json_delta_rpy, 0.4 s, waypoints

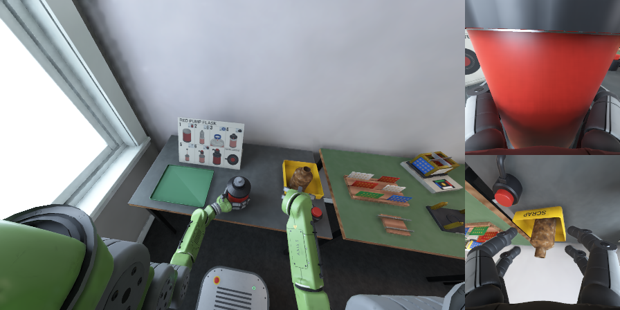R 489 -238 178, 57 -31 -76, 29 94 -17, 80, tips 19 -48 146, 18 49 147, -18 48 146, -18 -48 147. L 523 32 58, 71 -70 -10, -70 -72 1, 97, tips 18 59 147, 18 -55 147, -18 -56 147, -18 56 147. Base. Camera 108 13 855, 65 11 -75, 16 -99 0

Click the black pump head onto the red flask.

{"right": {"position": {"x": -5.7, "y": -85.6, "z": -51.4}, "rotation": {"roll": 11.2, "pitch": 23.5, "yaw": 1.5}, "thumb": {"thumb_x": 0.0, "thumb_y": -0.5, "thumb_z": 0.1}, "index": {"index_x": 0.0, "index_y": 0.3, "index_z": -0.2}, "middle": {"middle_x": 0.0, "middle_y": 0.3, "middle_z": 0.0}, "ring": {"ring_x": 0.0, "ring_y": 0.5, "ring_z": -0.3}}, "left": {"position": {"x": 0.9, "y": -0.3, "z": -0.6}, "rotation": {"roll": -0.1, "pitch": 0.5, "yaw": 0.0}, "grip": 0.65, "thumb": {"thumb_x": 0.1, "thumb_y": -29.7, "thumb_z": 1.1}, "index": {"index_x": 0.0, "index_y": 46.0, "index_z": -5.0}, "middle": {"middle_x": 0.0, "middle_y": 47.0, "middle_z": -5.0}, "ring": {"ring_x": 0.0, "ring_y": -46.6, "ring_z": -5.5}}, "base": {"forward": -0.1, "left": 0.1, "turn_left": 0.0}}
